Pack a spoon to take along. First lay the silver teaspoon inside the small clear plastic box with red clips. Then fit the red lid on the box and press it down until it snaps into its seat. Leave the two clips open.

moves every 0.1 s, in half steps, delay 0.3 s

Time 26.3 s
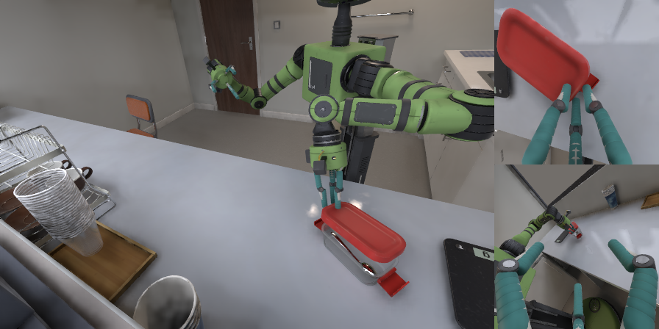C535 R479564474532514406405504469102e507603550 L545606354506591459400506498022e609556358

L506526502502502501500
L506532502
L504530500
L502522501
L500516500
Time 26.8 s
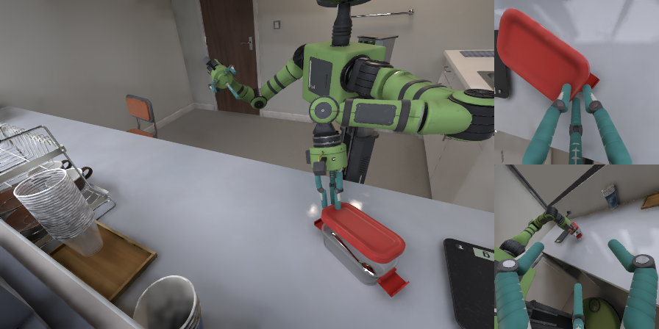C535 R479564474532514406405504469102e507603550 L546608354506591459400505498022e610557358

L499510497
L500504493
L500502488
L499500487
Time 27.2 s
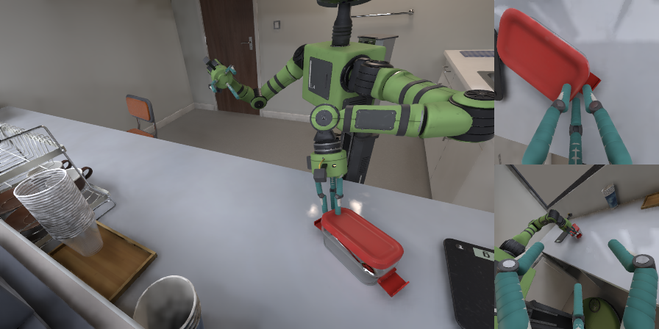C535 R479564474532514406405504469102e507603550 L546612354505591459400505499022e610557358

L496500488
L494500491
L494502494505500496500
L496504495510500492500
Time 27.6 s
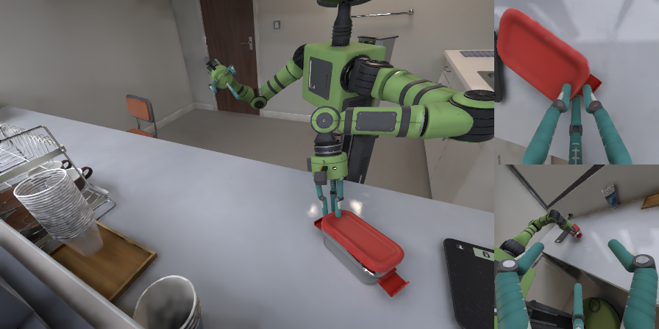C535 R479564474532514406405504469102e507603550 L546613353505591459400505499022e610557358

L496504495515500488500
L496506495513502487500
L495506497513502487500
L495510497513500487500
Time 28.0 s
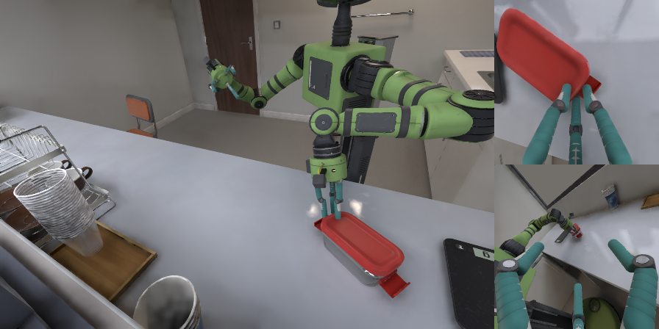C535 R479564474532514406405504469102e507603550 L545613352508592462400508499022e608557358

hold
L498510496506500494511
hold
hold
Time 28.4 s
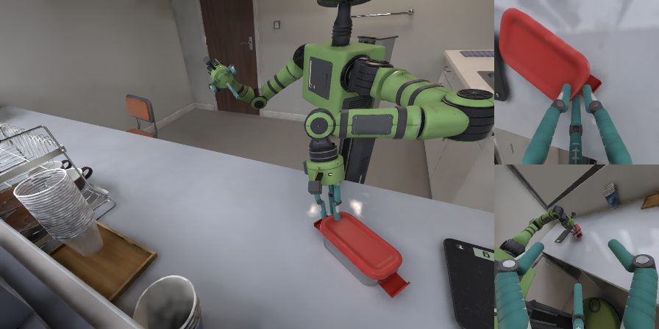C535 R479564474532514406405504469102e507603550 L544613351514594469401515500023e605556357

hold
hold
hold
hold
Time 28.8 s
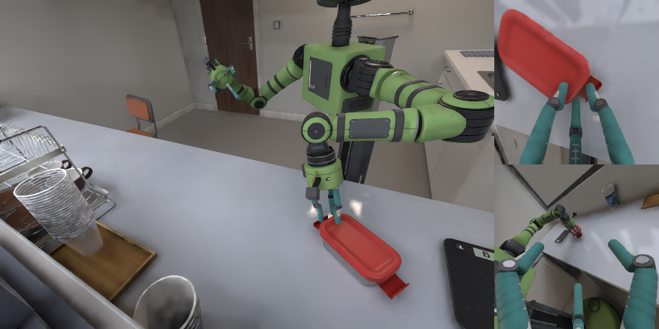C535 R479564474532514406405504469102e507603550 L544614351516594471401517501034e604556357

L501486498
L504470493
L516462472
L528466444
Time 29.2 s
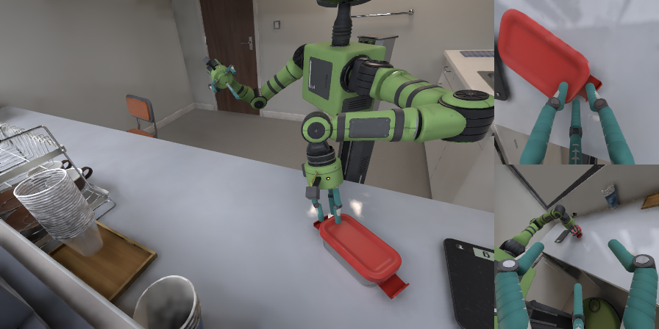C535 R479564474532514406405504469102e507603550 L544614351516594471401517501034e604556357

L543478414
L551488397498498499500
L549494405
L538496425
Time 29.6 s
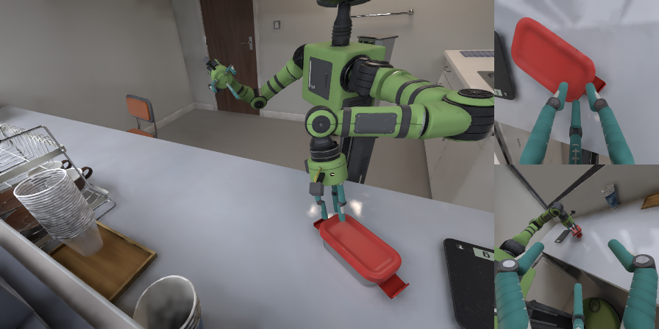C535 R479564474532514406405504469102e507603550 L547609346516594471401517501034e609556358

L523498453
L513498473
hold
hold
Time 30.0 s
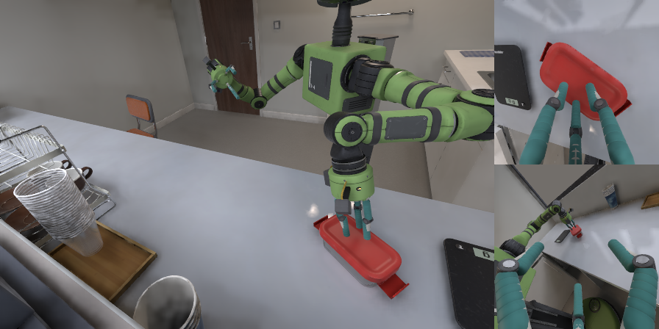C535 R479564474532514406405504469102e507603550 L554608331516594471401517500034e614557359

hold
hold
L500514500
L500528500
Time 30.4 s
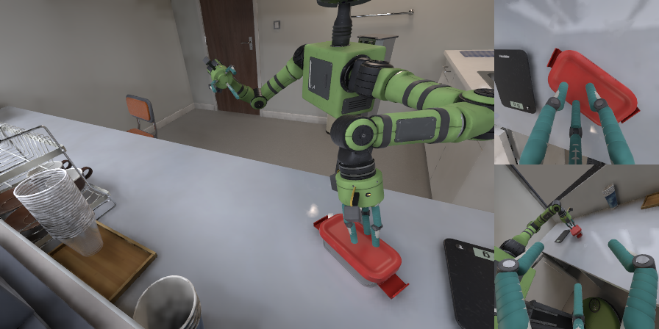C535 R479564474532514406405504469102e507603550 L555608329516594470401517500034e615557359

L500534500
L500530500
L500524500
L500520500
L500524500
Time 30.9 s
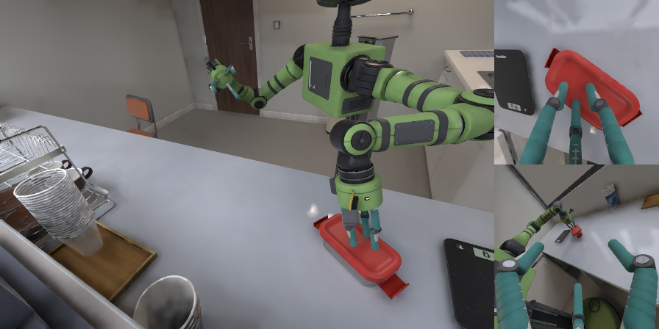C535 R479564474532514406405504469102e507603550 L555611329516594470401517500034e615557359

L500528500
L500530500
hold
hold
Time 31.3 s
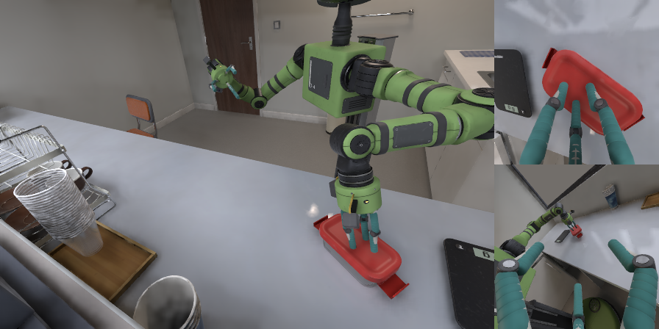C535 R479564475532514406405504469102e507603550 L555612329516594469401517499034e615557359

hold
L498512499
L498494503
L487484520
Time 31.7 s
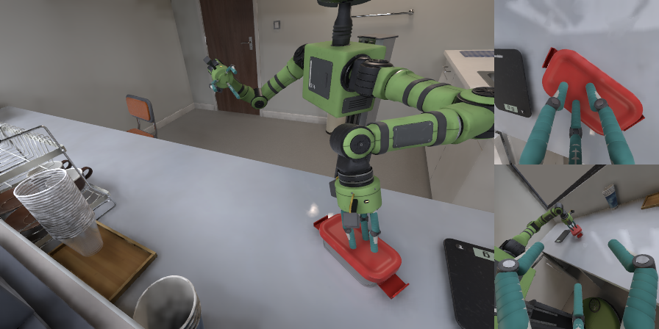C535 R480564475532514406405504469102e507603550 L555612329516594469401516499034e615557359

L475476543
L462476571
L453486589500500500503
L450498594500500500500
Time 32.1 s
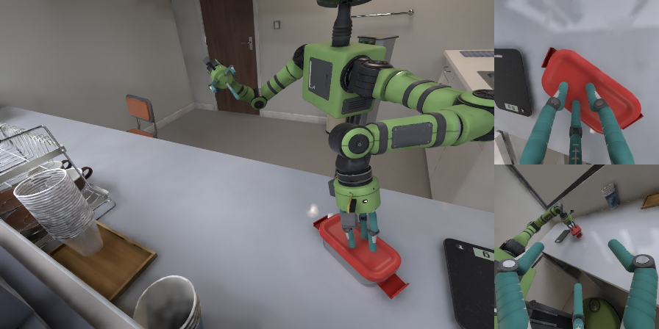C535 R479564473532514406405504469102e507603550 L554611331516594470401517500034e614557359

L451508588
L464518565
L479528541
L493530519
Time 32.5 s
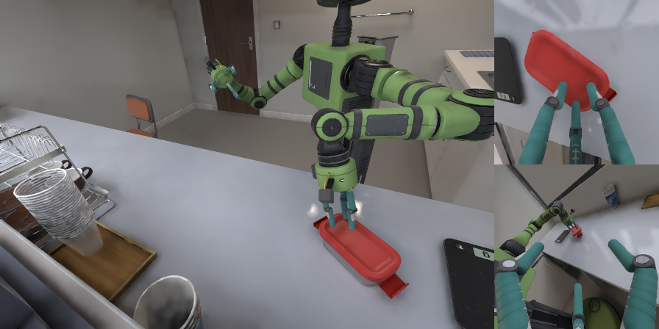C535 R479564474532514406405504469102e507603550 L546609346516594470401517500037e607556357

L498526506
L500516500
L500510500
hold
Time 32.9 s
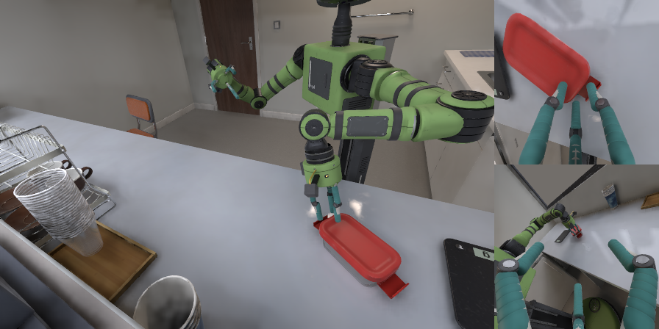C535 R479564474532514406405504469102e507603550 L543614351516594470401517500037e603556357

hold
hold
L500500500500500500484
hold
hold
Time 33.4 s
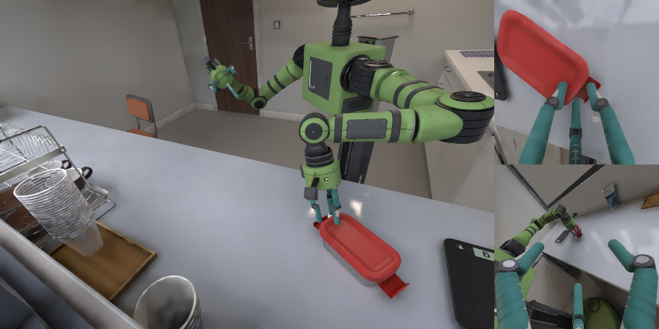C535 R479564474532514406405504469102e507603550 L543615351516594470401517500037e603557357

hold
L500500500500500500496
hold
L500498500
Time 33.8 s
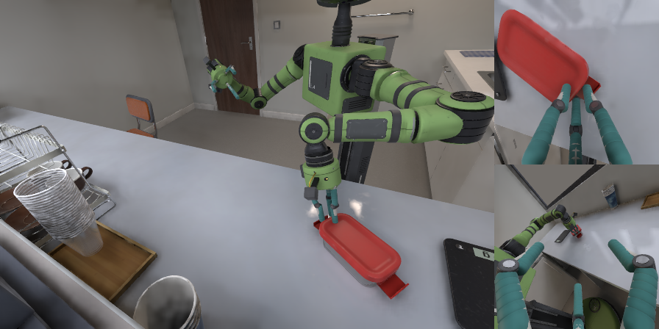C535 R479564474532514406405504469102e507603550 L543615351516594470401517500023e603557357

L500494500
L500490500
L500486500
L500488500
hold
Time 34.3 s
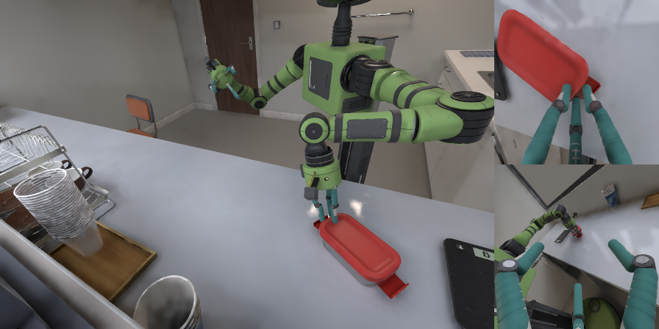C535 R479564474532514406405504469102e507603550 L543614351516594470401517500022e603556357

L500496500
hold
hold
L500502500
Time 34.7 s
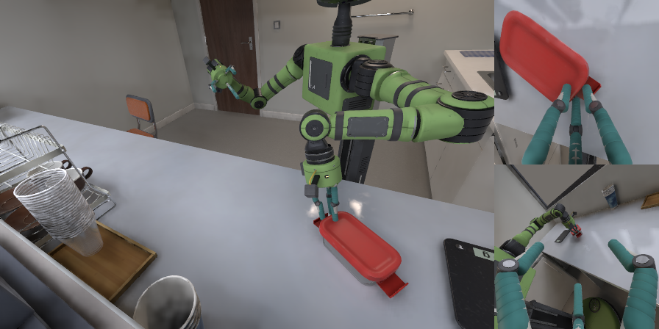C535 R479564474532514406405504469102e507603550 L543613351516594470401517500022e603556357

L500506500498500499500
L500510500
L500512500
hold
L500506500500500500514
hold
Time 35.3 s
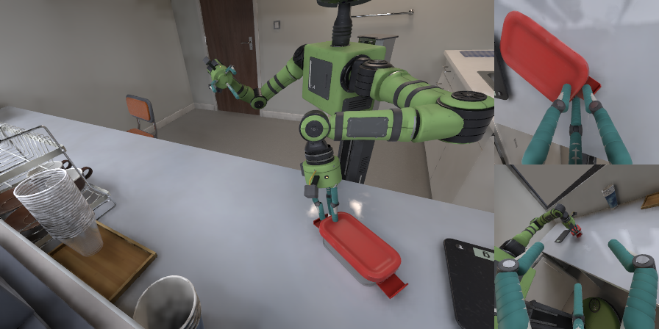C535 R479564474532514406405504469102e507603550 L543614351516594470401517500022e603556357

hold
hold
L500498500
L500492500
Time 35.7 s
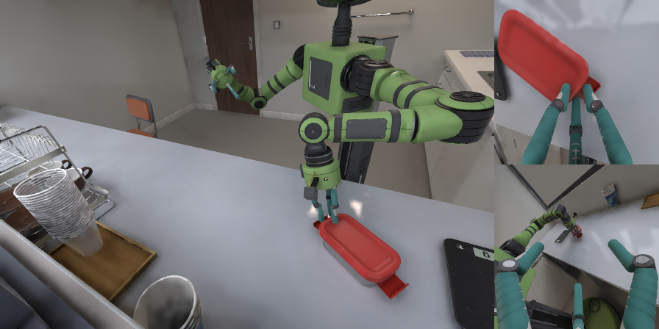C535 R479564474532514406405504469102e507603550 L543615351516594470401517500036e603557357

L500480500500500500505
L499462502501500503500
L495440504497502508517
L490420508496504517500
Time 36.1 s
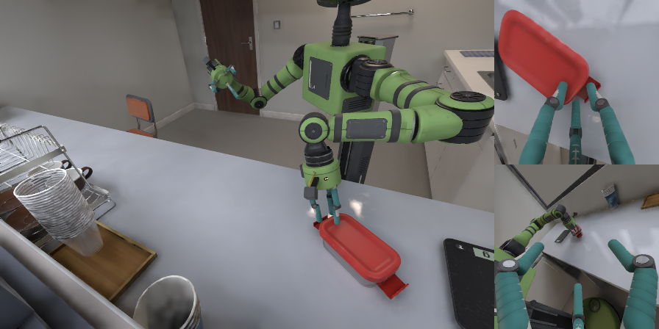C535 R479564474532514406405504469102e507603550 L543614351516594470401517500041e603556357

L484404514494504525526
L480398516494506532500
L479400518493506533516
L483418515493504529500
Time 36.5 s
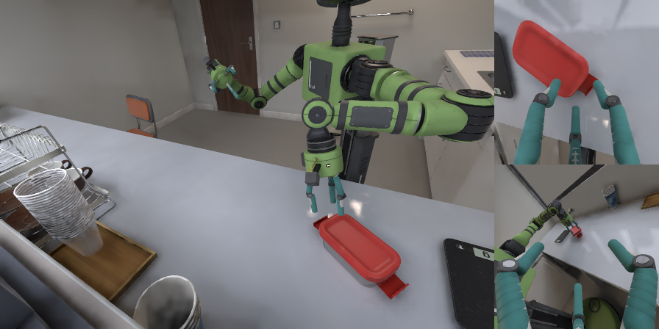C535 R479564474532514406405504469102e507603550 L542602352509594468400510501068e605555357

L488440511494504520500
L492466505497502512500
hold
hold
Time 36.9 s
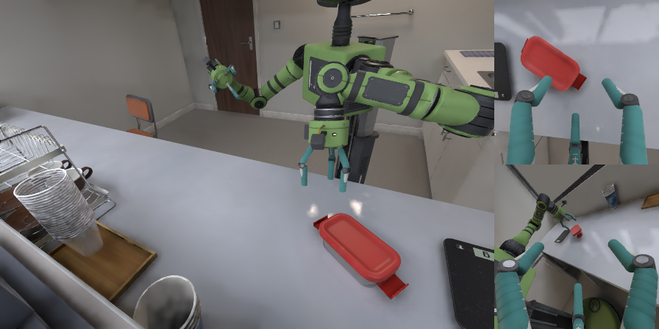C535 R479564474532514406405504469102e507603550 L539588354492593465400493504084e609554358

hold
hold
hold
hold
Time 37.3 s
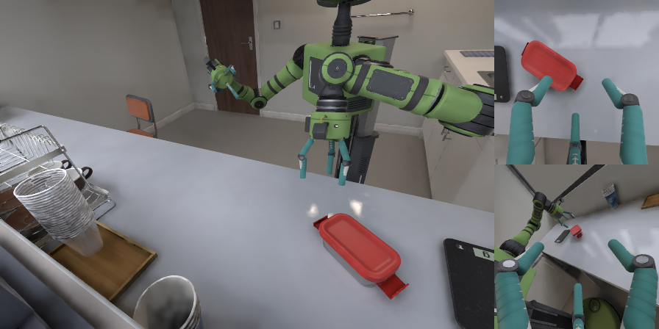C535 R479564474532514406405504469102e507603550 L539586355489593464401490504084e609554358

hold
hold
hold
hold
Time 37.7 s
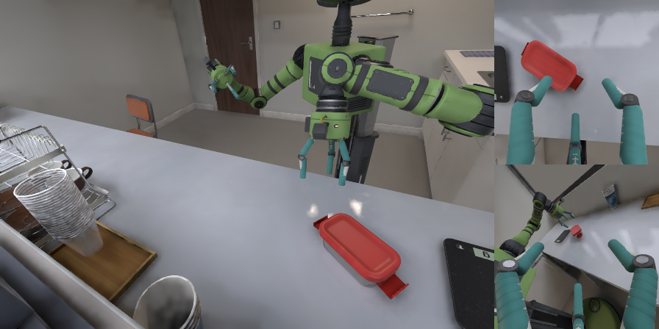C535 R479564474532514406405504469102e507603550 L539586355489593464401490504084e609554358

hold
hold
hold
hold
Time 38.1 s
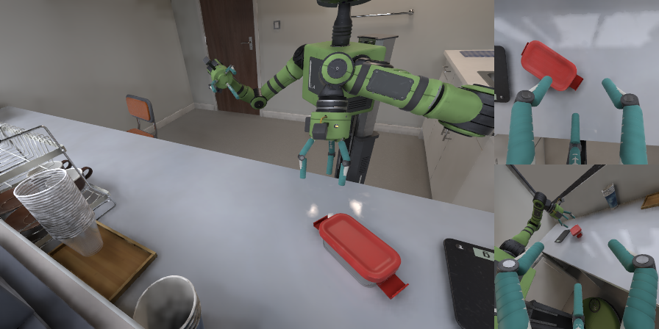C535 R479564474532514406405504469102e507603550 L539586355489593464401490504084e609554358

done
